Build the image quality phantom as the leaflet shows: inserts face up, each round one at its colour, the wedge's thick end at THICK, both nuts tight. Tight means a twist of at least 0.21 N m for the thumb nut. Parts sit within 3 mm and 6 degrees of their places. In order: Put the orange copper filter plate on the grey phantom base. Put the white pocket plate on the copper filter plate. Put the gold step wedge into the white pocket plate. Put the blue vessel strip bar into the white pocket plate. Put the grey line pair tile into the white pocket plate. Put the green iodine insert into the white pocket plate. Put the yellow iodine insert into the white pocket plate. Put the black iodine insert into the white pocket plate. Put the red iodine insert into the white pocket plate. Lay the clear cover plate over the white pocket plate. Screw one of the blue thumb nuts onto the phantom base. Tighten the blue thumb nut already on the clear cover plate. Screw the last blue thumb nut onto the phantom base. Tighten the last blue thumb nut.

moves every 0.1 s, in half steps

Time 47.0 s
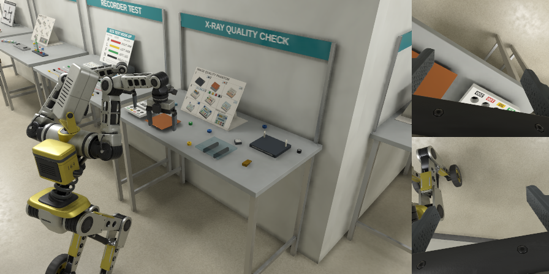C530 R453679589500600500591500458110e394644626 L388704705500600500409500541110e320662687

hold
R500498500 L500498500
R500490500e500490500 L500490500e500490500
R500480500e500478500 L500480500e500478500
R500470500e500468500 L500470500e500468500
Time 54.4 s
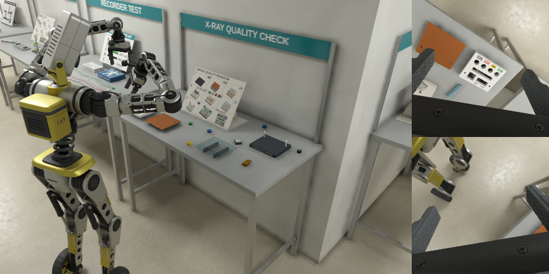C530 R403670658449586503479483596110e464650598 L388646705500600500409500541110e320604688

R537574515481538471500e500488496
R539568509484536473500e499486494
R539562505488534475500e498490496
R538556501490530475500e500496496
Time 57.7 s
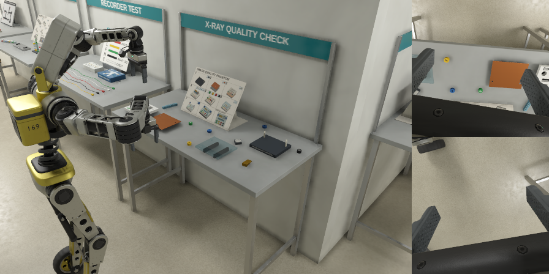C530 R430705589500600500582500557110e431645521 L421646650500600500443500582110e351604672

B483501419
B483502420
B483502422
B484501424
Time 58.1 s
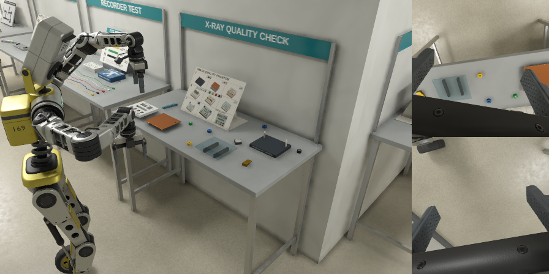C530 R418705560500600501594500535110e403645493 L424646621500600500465500594110e362604659

B485501426
B485501430
B486501436
B488500442
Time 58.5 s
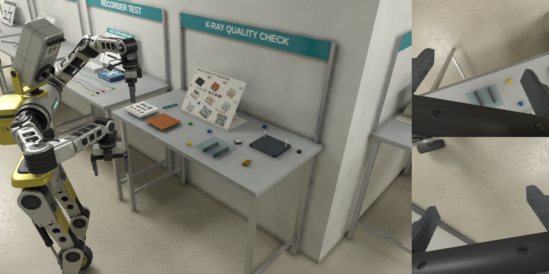C530 R403705538500600501599500514110e373645475 L422646596500600500485500599110e369604646

B489500447
B490500454
R500500502 L500500502 B492501461
B493501469
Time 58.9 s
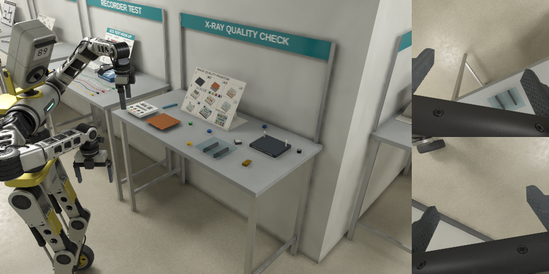C530 R391705525500600500600500501110e351645467 L418646581500600500499500600110e373604636

R502500502 B495500477
B497500486
R502500500 L500500502 B499500494
B503500499
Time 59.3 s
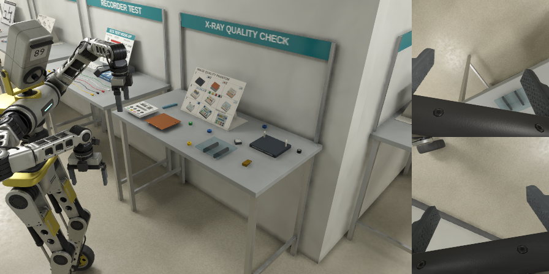C530 R388705522500600500600500497110e344645465 L416646577500600500503500600110e373604634

R500500502 B510500501
B518500500
B526500500
B533500500
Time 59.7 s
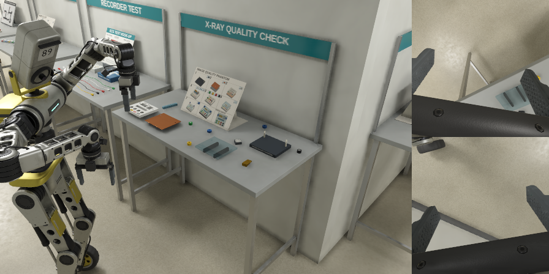C530 R397705522500600500600500497110e351645465 L425646577500600500502500600110e381604634

B539500500
B545500500
B551500500
B556500501
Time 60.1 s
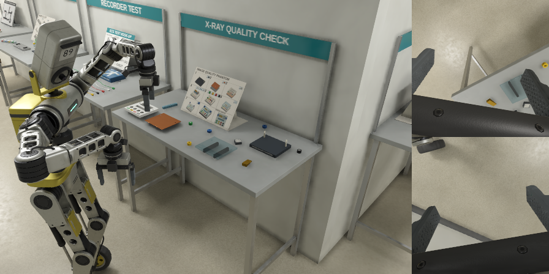C530 R418705522500600500600500497110e371645465 L446646577500600500502500600110e400604633

B560500501
B563500500
B566500500
B568500501
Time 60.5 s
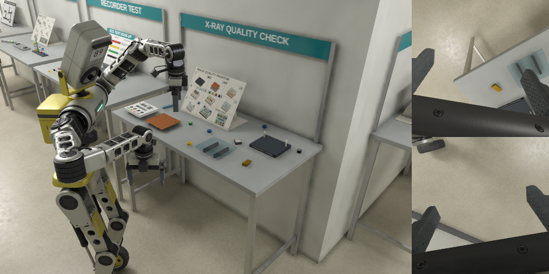C530 R447705521500600500600500497110e399645464 L475646576500600500502500600110e428604633

B569500501
B570500500
B569500500
B567500501
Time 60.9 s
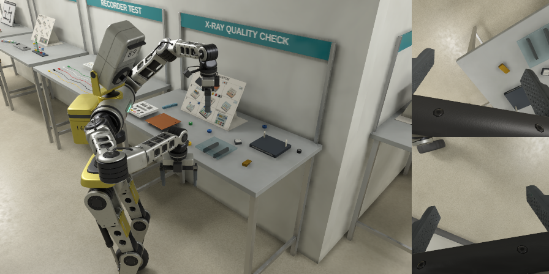C530 R475705521500600500600500497110e431645463 L503646576500600500502500600110e459604632

B565500501
B562500500
B558500500
B553500501
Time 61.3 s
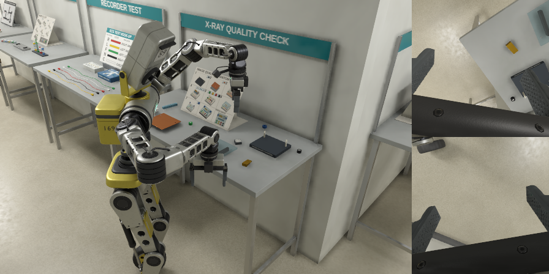C530 R506705520500600500600500498110e459645463 L534646575500600500502500600110e487604631

B548500501
B542500500
B536500500
B529500500
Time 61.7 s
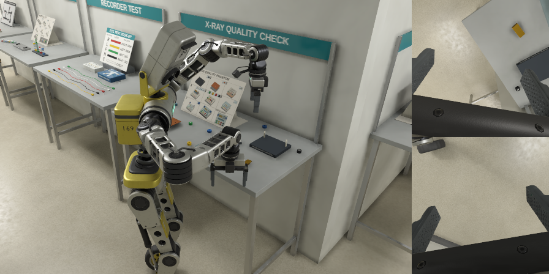C530 R524705520500600500600500498110e478645463 L552646575500600500502500600110e506604631

B522500500
B514500500
B507500500
B502500503
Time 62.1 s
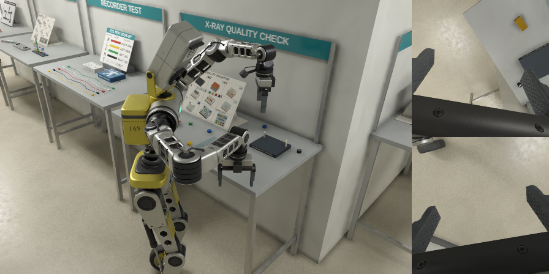C530 R529705520500600500600500498110e485645462 L557646575500600500502500600110e513604631

B500500509
L500500500 B501500516
B502500524
R502500502 B503500532
